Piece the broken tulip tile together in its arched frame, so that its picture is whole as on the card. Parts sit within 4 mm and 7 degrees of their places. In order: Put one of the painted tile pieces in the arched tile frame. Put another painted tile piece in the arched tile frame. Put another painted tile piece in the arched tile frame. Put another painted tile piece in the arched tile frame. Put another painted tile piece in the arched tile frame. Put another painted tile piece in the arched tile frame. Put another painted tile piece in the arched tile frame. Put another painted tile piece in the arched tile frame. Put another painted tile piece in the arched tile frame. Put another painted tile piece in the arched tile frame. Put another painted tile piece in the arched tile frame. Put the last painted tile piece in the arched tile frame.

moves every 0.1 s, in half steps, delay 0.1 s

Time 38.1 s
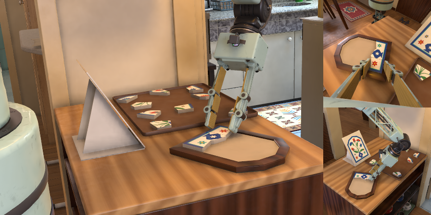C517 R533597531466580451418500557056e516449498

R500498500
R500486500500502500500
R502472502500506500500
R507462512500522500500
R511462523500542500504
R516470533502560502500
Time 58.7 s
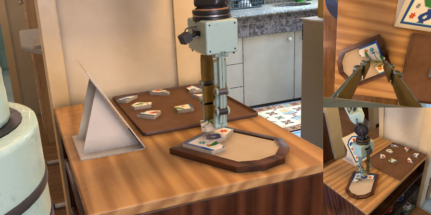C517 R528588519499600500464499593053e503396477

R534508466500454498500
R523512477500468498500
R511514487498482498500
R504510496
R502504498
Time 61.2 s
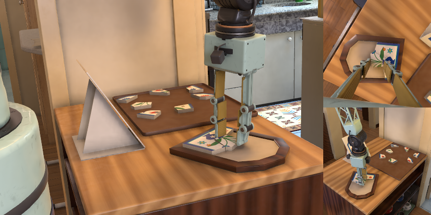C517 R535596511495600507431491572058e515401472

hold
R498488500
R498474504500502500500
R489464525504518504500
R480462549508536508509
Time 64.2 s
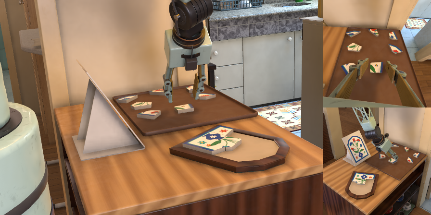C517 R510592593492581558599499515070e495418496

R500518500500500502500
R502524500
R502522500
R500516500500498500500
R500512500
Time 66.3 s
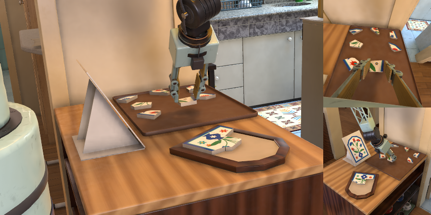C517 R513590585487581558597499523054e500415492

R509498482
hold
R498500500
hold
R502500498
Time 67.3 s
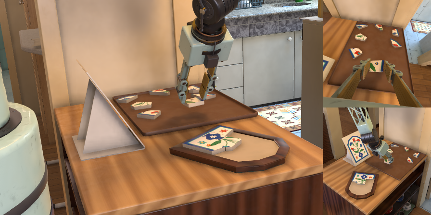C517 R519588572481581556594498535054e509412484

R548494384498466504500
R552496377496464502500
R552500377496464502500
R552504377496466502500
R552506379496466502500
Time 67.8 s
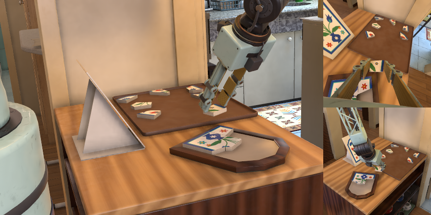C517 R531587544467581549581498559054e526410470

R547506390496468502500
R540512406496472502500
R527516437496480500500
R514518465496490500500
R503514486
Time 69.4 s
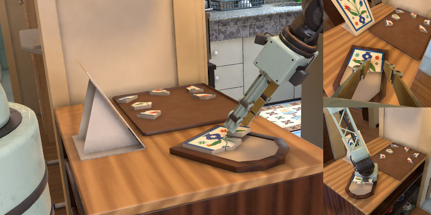C517 R543593520451581533564507577054e544418458

R498504500
R496502498
hold
R498502498
R500504500
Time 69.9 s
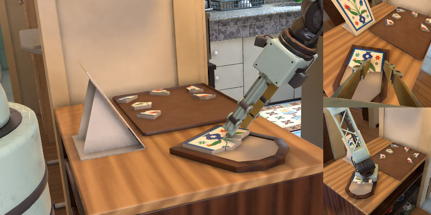C517 R542594520451581533564508577054e544419459

R500506500
R500504500
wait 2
R500500500
hold
R500500500498500500515
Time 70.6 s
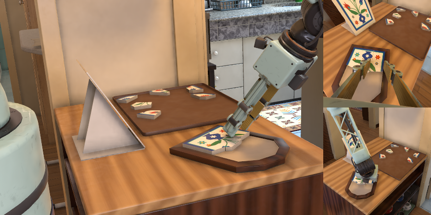C517 R542595520451581532564508577054e545420459

R500500500498500500507
hold
hold
hold
hold
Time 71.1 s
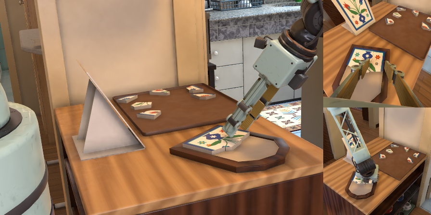C517 R542595520451581532564508577061e544420460

R500498500
R500488500
R500478506
R495468530502504500500
R491464561502506500503
R486468589502508500503
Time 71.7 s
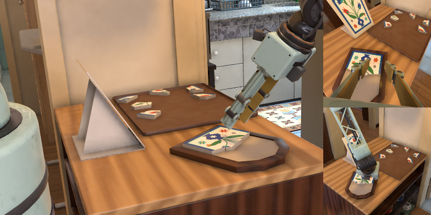C517 R541590524452581534565508575061e542417460

R483476607502510500503
R482484617502512500494
R480486619504512500500
R482490619506514500500
R482492619506514498500
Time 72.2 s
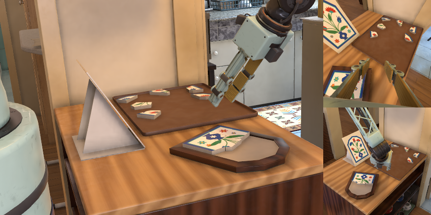C517 R536584554455581537571508570058e531418471

R482494621508514498500
R482496621508514498500
R482500619508516498500
R480500621508516498500
R482500621508514498500
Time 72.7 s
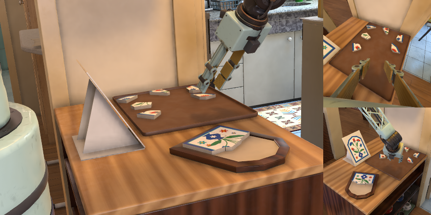C517 R531583586460581543579506561058e521425484

R482502621508514498500
R482504619508516498500
R480508621508516498500
R482508621508514498500
R482510621508514498500
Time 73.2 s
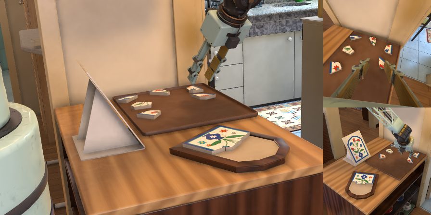C517 R526584618465580548585505552058e511438497

R482514621508516496500
R480520619510516496500
R483524605510514498500
R486528583510510498500
R493526554508508498500
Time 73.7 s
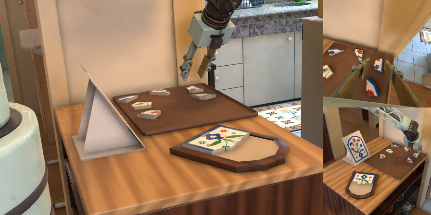C517 R521589647472580552590503544058e502461509

R495524528
R499514512
R502508502506502500500
R502504500
hold
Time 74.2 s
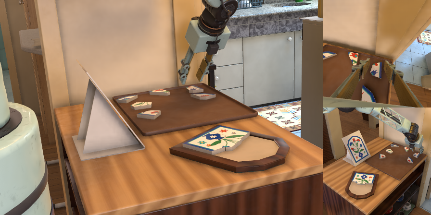C517 R520593652474579556591501541058e500469511

hold
hold
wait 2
R500510500
R502518500
R502524500
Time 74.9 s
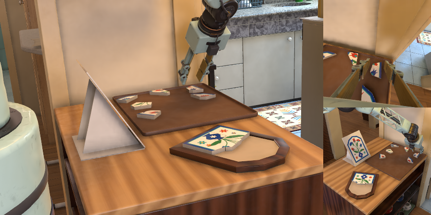C517 R521594652474579556591501541058e500469511

R500520500
R500516500
R500510500
R500504500
R500502500
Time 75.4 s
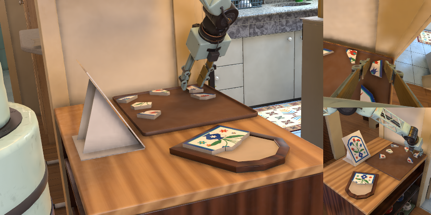C517 R521599652474579556591501541058e500473512

hold
R500502500502500498469
hold
R500500500500500500500
hold
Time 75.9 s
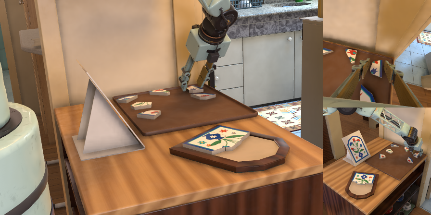C517 R521599652475578557591499541057e500473512

hold
hold
R500492500
R500478500
R501468484500498500500
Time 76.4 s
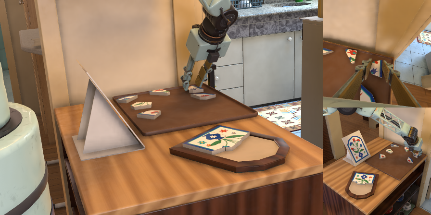C517 R521599652474578557591500541043e500473512

R504466456500496500500
R503472444498494500500
R502482452496492502500
R499496472494492502500
R499500488
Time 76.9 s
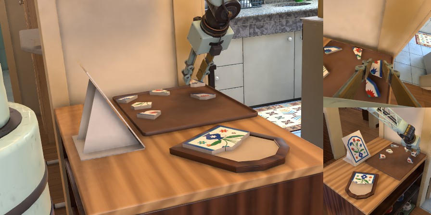C517 R521591642473578556590499544043e503457508

hold
hold
hold
R501498486502498500500
R505496470502494500500
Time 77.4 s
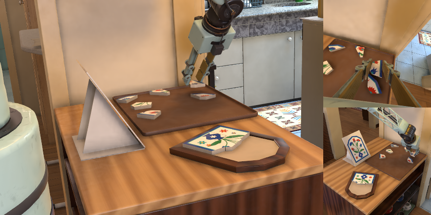C517 R521591641472579555589500546043e503458507

R507492442502488500500
R506492418498480500500
R507490394498470502500
R508492377496462502500
R508494373494454504500
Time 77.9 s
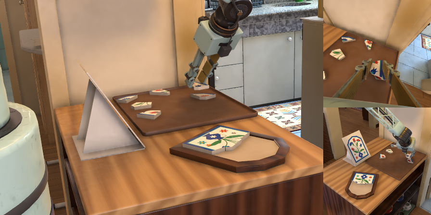C517 R523590624466578553583497556043e509446501

R508494373494448504500
R510496377494442504500
R508496377494438504500
R508498381494434502500
R508498385494432502500
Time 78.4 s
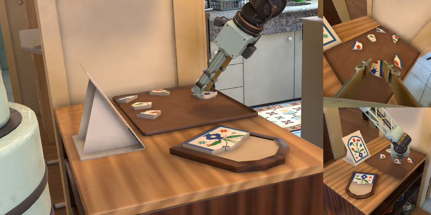C517 R526588587445578530544497590043e523442491

R509498389494430502500
R509502393494428500500
R507502400494428500500
R507502404492428500500
R505500406492428498500
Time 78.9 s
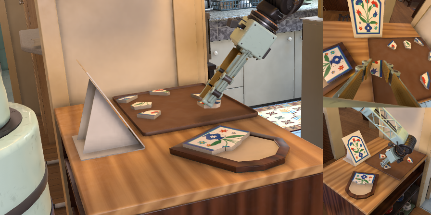C517 R528587559438578492484497599043e526448491

R506500410494426498500
R506500414494424498500
R506502418494426496500
R506500420494426496500
R504500422496426496500
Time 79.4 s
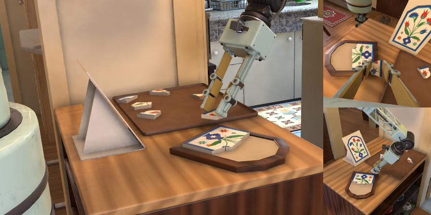C517 R530588535456579457427497569043e517444496

R504500426496424496500
R505500428496424494500
R505500430496426494500
R505500430498426494500
R505498434498426496500
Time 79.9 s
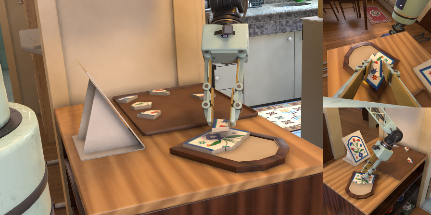C517 R531588517489579439401498516043e504433499

R503498436500426496500
R505500438500428496500
R503502440500430496500
R501502448498438498500
R500504456498448498500
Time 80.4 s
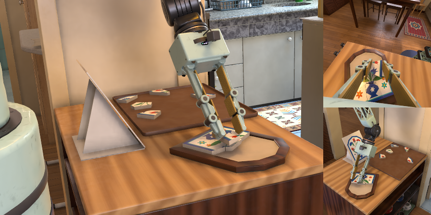C517 R532589499530579446412500452043e488416498

R501506474500466500500
R499510486500482500500
R502508496498494500500
R500506500
R500502502
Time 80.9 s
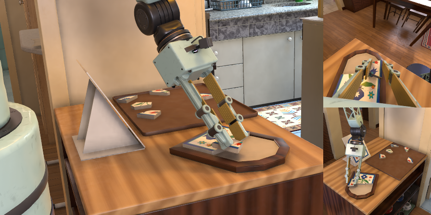C517 R532591492544578456430500429043e483412497

hold
hold
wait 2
R500508500
R500516502500498500500
R500518502
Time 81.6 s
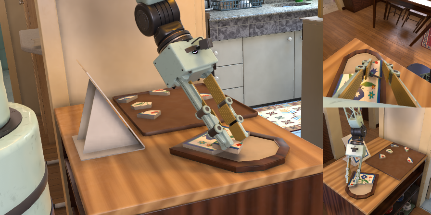C517 R532592492544578456430500429043e483412497

R500514502
R500510502
hold
R500500502502500500500
R502500502
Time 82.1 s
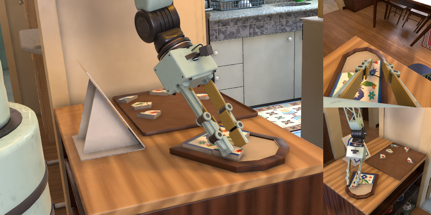C517 R532595492545578456430500428043e484415499

R502504502
R500506500
R498506500
hold
R498502498
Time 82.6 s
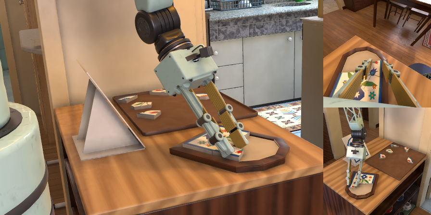C517 R532596492544578457430500428043e484416499

hold
hold
hold
R500502500500500500514
R500502500500500500508
hold
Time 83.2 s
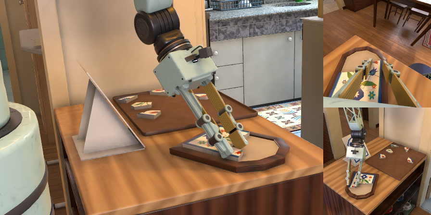C517 R532597492545578457430500428043e484416500

hold
hold
hold
R500492500
R500482500
R495472514502508502500
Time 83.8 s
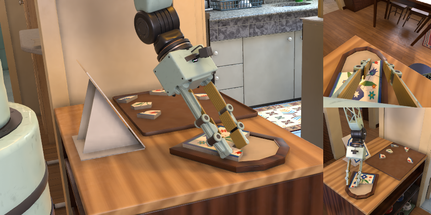C517 R532596492545578457430500428051e484416499

R486466537504520504500
R477464563506534508505
R470472584508544510500
R465480598512552509500
R461484602514556509500
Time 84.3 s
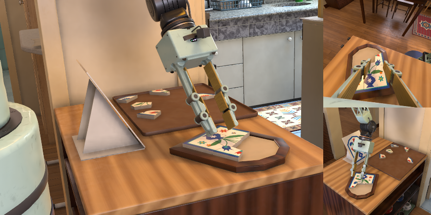C517 R526587507529583452414501450055e483412497

R459488602516556507500
R459492604518558507500
R457494604518558505500
R459494602520558503500
R457496604520558501500
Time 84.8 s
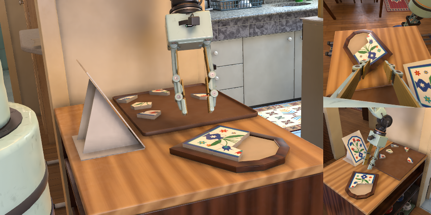C517 R515584534501590456400502500056e486418499

R457496602520558501500
R453500602522558499500
R453502600522558497500
R453502600520558495500
R455504602518556493500
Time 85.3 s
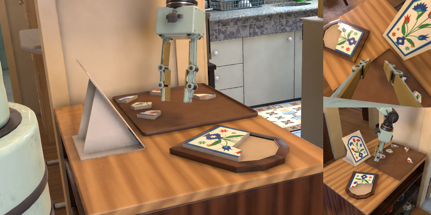C517 R503583561487596474414502551056e485422502

R453504600518556491500
R451504600517556489500
R451508598515554487500
R453510596513554487500
R455514594511552487500
